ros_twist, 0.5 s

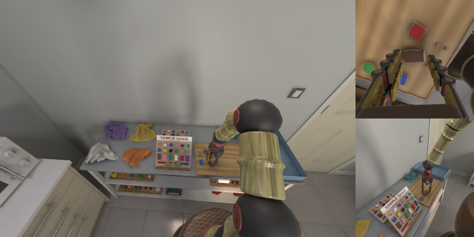R 469 -169 865, 0 0 -100, -98 -21 0, 45. Base. Camera 57 172 1743, 70 -16 -69, -22 -98 0

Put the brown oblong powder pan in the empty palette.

twist: {linear: {x: 0.000, y: 0.001, z: -0.035}, angular: {x: 0.00, y: 0.00, z: 0.00}}
gripper: {position: 0.050}
cmd_vel: {linear: {x: 0.000, y: 0.000}, angular: {z: 0.000}}
